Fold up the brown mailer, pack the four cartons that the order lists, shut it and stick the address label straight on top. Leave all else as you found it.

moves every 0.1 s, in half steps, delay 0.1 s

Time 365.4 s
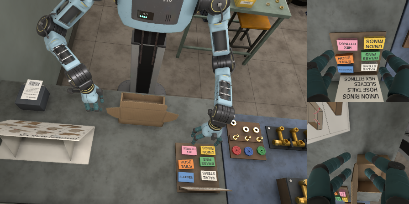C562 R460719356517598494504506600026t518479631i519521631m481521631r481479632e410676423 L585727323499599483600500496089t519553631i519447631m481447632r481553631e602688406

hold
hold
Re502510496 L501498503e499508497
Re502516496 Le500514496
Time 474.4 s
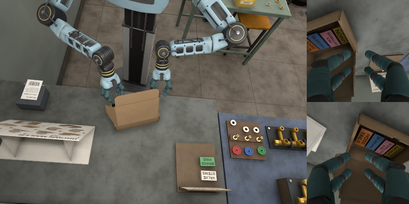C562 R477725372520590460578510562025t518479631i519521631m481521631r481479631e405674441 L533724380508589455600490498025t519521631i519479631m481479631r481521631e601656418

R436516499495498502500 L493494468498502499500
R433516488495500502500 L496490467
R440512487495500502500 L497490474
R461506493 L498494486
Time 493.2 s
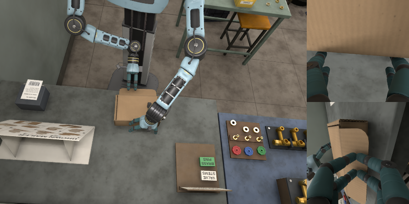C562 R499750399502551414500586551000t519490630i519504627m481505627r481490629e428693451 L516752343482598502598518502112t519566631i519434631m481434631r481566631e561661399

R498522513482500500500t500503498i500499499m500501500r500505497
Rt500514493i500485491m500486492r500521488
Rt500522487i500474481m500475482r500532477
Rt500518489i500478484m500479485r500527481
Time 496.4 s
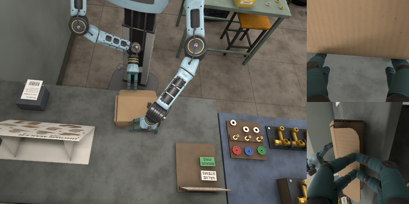C562 R499753401502544410500590544000t519493628i519502625m481503624r481493627e430694453 L516752343482598502598518503112t519566631i519434631m481434631r481566631e561661399

Rt500505497i500494497m500496498r500509495
Rt500499501i500503502m500505503r500500501
Rt500495502i500508504m500510505r500494503 Li500501500
hold
Rt500499500i500503501m500505502r500499500
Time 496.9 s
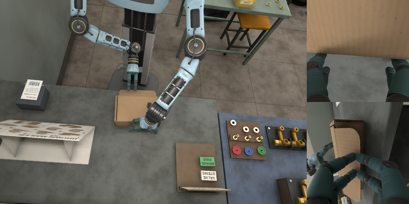C562 R499752400502544410500590544001t519488630i519505627m481506626r481489629e430694453 L516752343482598502598518503112t519566631i519434631m481434631r481566631e561661399

Rt500512494i500487493m500489494r500517491
Rt500522487i500474482m500476484r500531479
Rt500520488i500475482m500477484r500528480
Rt500513494i500485490m500486492r500519488
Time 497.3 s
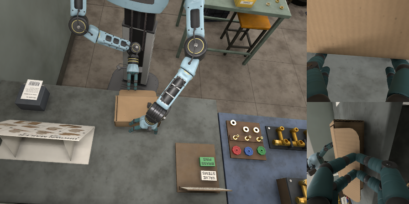C562 R499753401502544410500590544000t519492628i519502625m481503624r481493627e430694453 L516752343482598502598518503112t519566631i519434631m481434631r481566631e561661399

Rt500506498i500494497m500495498r500510495
Rt500500501i500503502m500504503r500501500 Li500500501
Rt500496502i500509504m500510505r500495503
Rr500495502
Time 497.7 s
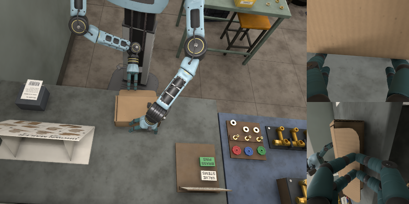C562 R499752400502544410500590544000t519490630i519504626m481504625r481491629e430694453 L516752343482598502598518503112t519566631i519434631m481434631r481566631e561661399

Rt500499500i500504502m500505502r500500499
Rt500512494i500487493m500489494r500517490
Rt500522487i500474482m500476483r500530479
Ri500475482m500477483r500528480
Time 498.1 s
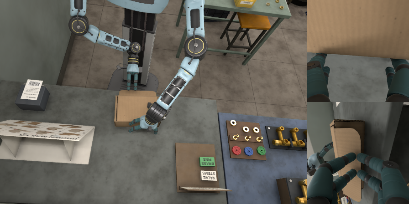C562 R499753401502544410500590544000t519492628i519503625m481504625r481493627e430694453 L516752343482598502598518503112t519566631i519434632m481434631r481566631e561661399

Rt500512494i500484490m500486492r500519489 Li500500499
Rt500506497i500493496m500495497r500510495
Rt500499500i500502501m500504502r500501500
Rt500495502i500509504m500510505r500494503
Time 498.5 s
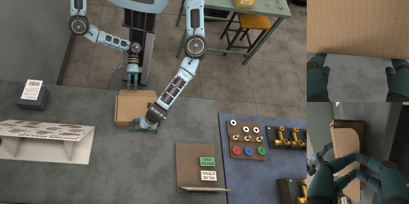C562 R499752400502544410500590544000t519491628i519503625m481504624r481492627e430694453 L516752343482598502598518503112t519566631i519434631m481434631r481566631e561661399

R498498499504500500500t500494502i500510504m500511505r500493503
R498494499511500501500t500491502i500514504m500514505r500490503
R498492499515500501500t500489502i500516504m500516505r500488502
R498488499520498501500i500513503m500515504
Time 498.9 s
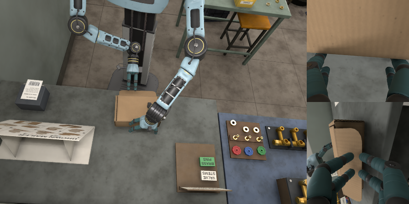C562 R498752400502548412499588548018t519482631i519515629m481515629r481483631e428693453 L516752343482598502598518503112t519566631i519434631m481434631r481566631e561661399

R499486497520498501500t500496501i500507502
R499486497520500501500m500503501r500499500
R501488498518500500500t500506498i500493498m500493498r500509498
R502492501518500500500m500492498
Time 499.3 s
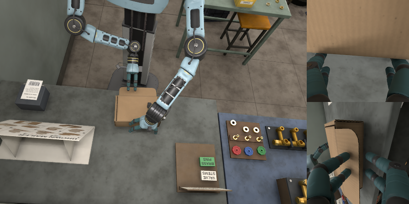C562 R498750400502558418499582558026t519479631i519521631m481521630r481480631e426692451 L516752343482598502598518503112t519566631i519434631m481434631r481566631e561661399

R500496500513500500500t500505498i500493498m500493498r500508498 Li500500501
R499500502511500501500t500503499i500496499m500496499r500506498
R499502502m500497500
R499502502504500500500t500502500i500498500r500506498
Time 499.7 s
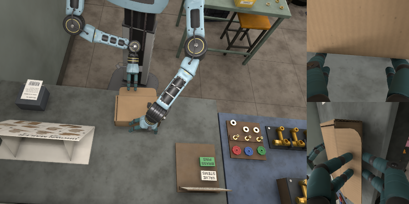C562 R499750400502563423499577563015t519484630i519514629m481515629r481483630e425691450 L516752343482598502598518503112t519566631i519434631m481434631r481566631e561661399

hold
Rt500502500i500497500m500497500 Li500500499
hold
Ri500499500m500499500r500505499 Li500500499
R498504499496500500500t500500501i500502500m500502500r500502500
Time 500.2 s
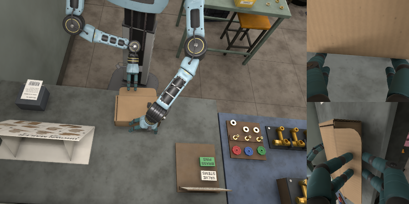C562 R499750400502564423499577564014t519484630i519514630m481514630r481484630e425691450 L516752343482598502598518503112t519566631i519434631m481434631r481566631e561661399

R497514496478498500500t500499500i500503500r500501500
R496518494462498500500m500503500
R497506492461498499500i500502500r500499500
R498490490468500498500t500499501i500502501m500502501
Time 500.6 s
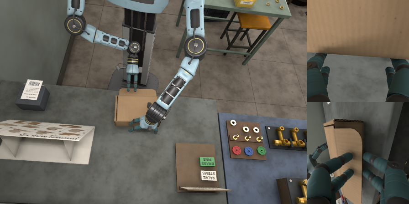C562 R498751399503551414499586551018t519483630i519517630m481517630r481484630e427693452 L516752343482598502598518503112t519566631i519434631m481434631r481566631e561661399

R501478489479500499500i500501500r500500501
R500472491487500500500t500501500i500498500m500498500r500502500
R500470491491500500500i500498500r500502500 Li500500501
R500468491494500499500t500498500i500502501m500501500r500497501 L500498504
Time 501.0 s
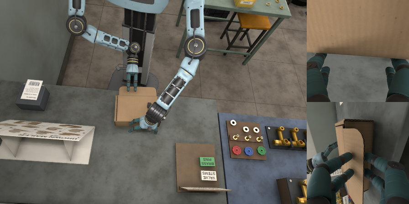C562 R498747396503542409499591542017t519483630i519517630m481517630r481485630e427693451 L516752343482598502598518503112t519566631i519434631m481434631r481566631e561661399

R499470488494500499500m500502501r500495501
R500472487494500499500i500502501r500494502
R499474484493500501500r500496501
R500474482493500501500r500499500
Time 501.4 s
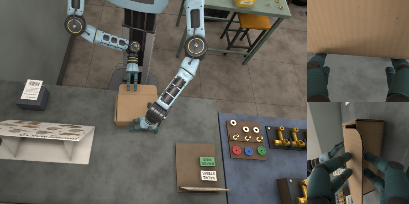C562 R498742393503538408499592538022t519481631i519519631m481519631r481480632e426692450 L516752343482598502598518503112t519566631i519434631m481434631r481566631e561661399

R501474480494500499500r500501499
R501476480
R500478478496500498500r500501500 Li500501500
R500480478
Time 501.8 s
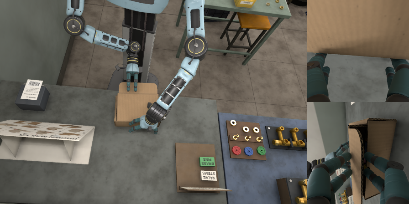C562 R499738390503536407500593536022t519481631i519519631m481519631r481481631e426690448 L516752343482598502598518503112t519566631i519434631m481434631r481566631e561661399

R500480476
R500480476
R499482473502500501500
R499486475
